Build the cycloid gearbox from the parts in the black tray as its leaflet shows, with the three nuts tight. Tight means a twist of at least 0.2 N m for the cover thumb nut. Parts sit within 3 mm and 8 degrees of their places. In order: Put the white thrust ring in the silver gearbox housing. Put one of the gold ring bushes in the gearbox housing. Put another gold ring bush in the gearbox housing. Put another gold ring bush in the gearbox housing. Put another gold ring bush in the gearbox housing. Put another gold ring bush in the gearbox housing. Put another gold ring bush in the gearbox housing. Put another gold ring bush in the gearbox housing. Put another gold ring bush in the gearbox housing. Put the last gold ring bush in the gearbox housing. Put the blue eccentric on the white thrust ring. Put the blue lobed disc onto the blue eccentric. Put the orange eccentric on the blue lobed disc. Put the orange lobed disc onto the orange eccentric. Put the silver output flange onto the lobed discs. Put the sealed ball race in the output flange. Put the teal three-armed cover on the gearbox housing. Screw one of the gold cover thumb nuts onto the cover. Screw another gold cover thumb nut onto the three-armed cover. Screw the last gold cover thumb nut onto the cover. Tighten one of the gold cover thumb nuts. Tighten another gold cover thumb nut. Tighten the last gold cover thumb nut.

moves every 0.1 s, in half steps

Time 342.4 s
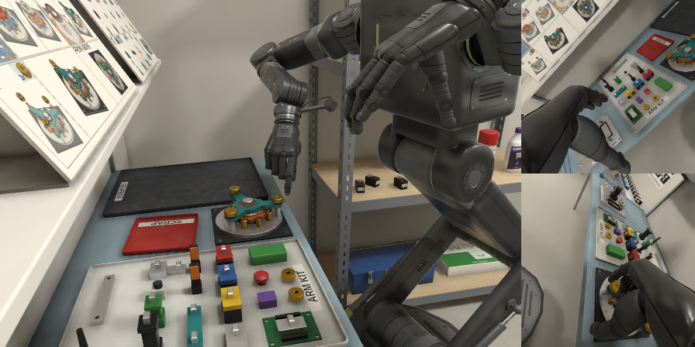C522 R513592461499600496477495403053t515501624i517594626m506543585r490540566l479539559e506534564 L542531369501600500600499496096t515512623i521394624m504394625r487393622l472396602e628507326

Rt500487499i506510499m499555540
Ri505507499m501548521
Rm503532504
Rm502514500
Rt500499500
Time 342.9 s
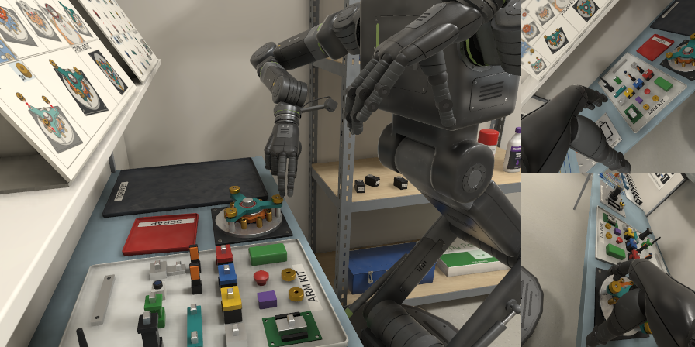C522 R513592461499600496477495403096t515489623i524605624m506604625r490540566l479539559e506534564 L542531369501600500600499496096t515512623i521394624m504394625r487393622l472396602e628507326

hold
hold
R481494490500498500500t500504501i500492501m500496500
R463490475501496499500t500510501i500487501m500491500
R457494453504494499500t500514501i500486501m500488500
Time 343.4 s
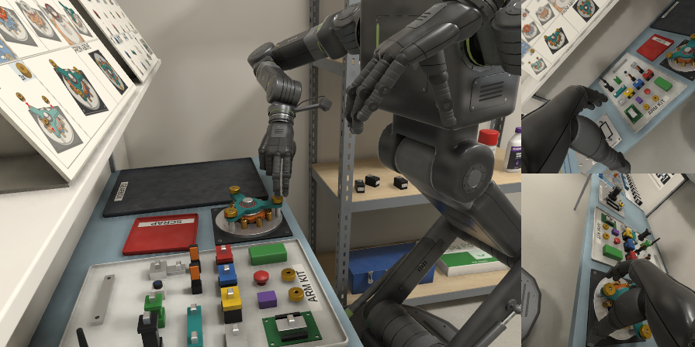C522 R509591458500600496479496402088t515494624i524594625m507599625r490540566l479539559e504534562 L542531369501600500600499496096t515512623i521394624m504394625r487393622l472396602e628507326

R464506440507494498500t500512501i500488500m500488500
R477524455507496498500i500488500m500488500
R491534480503498500500i500489500m500488500
R501526499t500502498i500488500m500488500
Rt500507499i500495500m500488500
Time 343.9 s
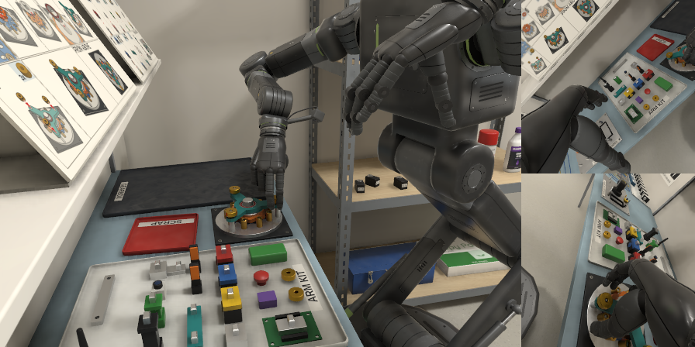C522 R505596450500600500482500402057t515506625i524576626m506580626r490540566l479539559e498539552 L542531369501600500600499496096t515512623i521394624m504394625r487393622l472396602e628508326

Rt500510500i500495500m500495500
Rt500511500m500495500
Rt500501500i500499500m500499500
Rt501511499i499493499m500492498r500501499l500500499
Rt500502500i499500500m500499500r500500501l500500501
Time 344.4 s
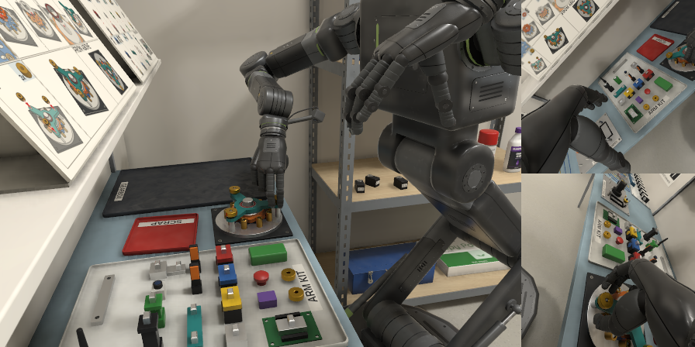C522 R505596451500600499482500402036t515519624i523570625m506570624r490540565l479539559e498539552 L542531369501600500600499496096t515512623i521394624m504394625r487393622l472396602e628507326

Rt500505500i500501500r500500501l500500501
R497500500
R494500500
R494498500
hold
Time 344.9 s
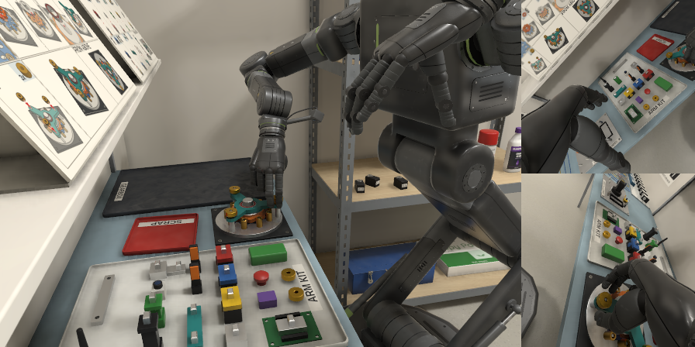C522 R505596450500600499482500402037t515521624i524572625m506573625r490540566l479539560e498539552 L542531369501600500600499496096t515512623i521394624m504394625r487393622l472396602e628507326

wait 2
Rt500505500i500495500m500495500
hold
Rt500505500i500495500m500495500
Rt500505500i500495500m500495500
Rt499500500i500495500m500495500
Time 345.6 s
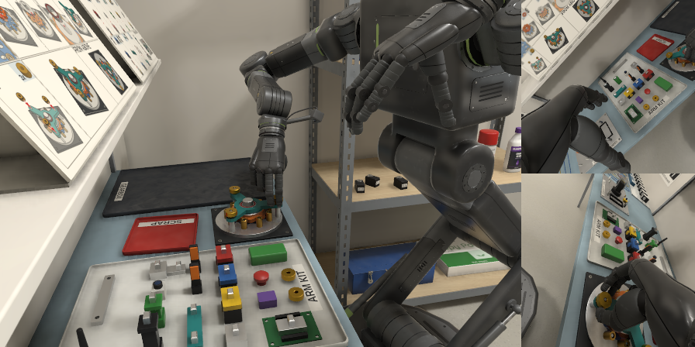C522 R505596451500600499482500402026t515526625i524567625m506567625r490540566l479539560e498539552 L542531369501600500600499496096t515512623i521394624m504394625r487393622l472396602e628507326

Rt500499500i500495500m500494500
Ri500499500m500494500
Rm500497500
Rt501518495i499491497m499492496r500500498l500500498
Rt503535487i497483494m499485492r500500497
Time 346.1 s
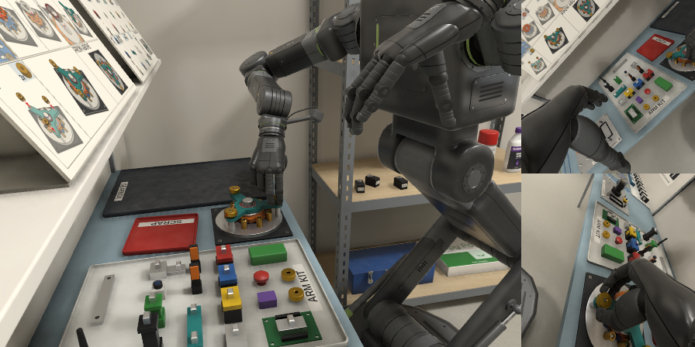C522 R505596450500600499482499402021t515526624i524562625m506562626r490540566l479539560e498539552 L542531369501600500600499496096t515512623i521394624m504394625r487393622l472396602e628507326

R499500501t506545478i496478491m498478487r500500497l501500497
Rr500500497
Ri498477490m497477487r500500497l501501497
Rr500500497
Rr500500497l500500498
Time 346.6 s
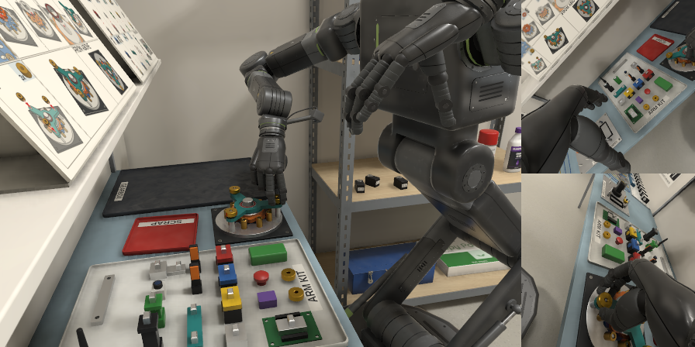C522 R505596450500600499482499402015t510529624i529555623m506562626r490540561l479540555e498539552 L542531369501600500600499496096t515512623i521394624m504394625r487393622l472396602e628507326

R497500500500502500500t512543478i492484493m498476486r500500497l500500498
R494500500500514500500
R496500501501526499500t514543478m499475486r500501498l500501498
R496500501503532500500i492483492l500501498
R494500500503532500500
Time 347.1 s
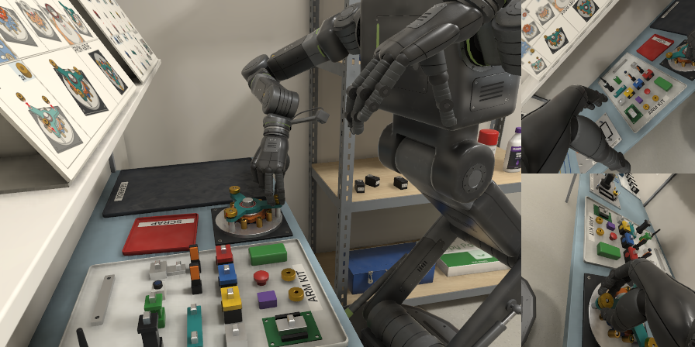C522 R506596450501600499468499405016t506530623i525557624m506564626r490541557l478541552e499542552 L542531369501600500600499496096t515512623i521394624m504394625r487393622l472396602e628507326

R497500500500496500500t518543478m499473484r499501499l500501499
hold
Rt521543477r500501499
hold
hold
R492498503504504501500t517537483i497485493m500478488r500501499
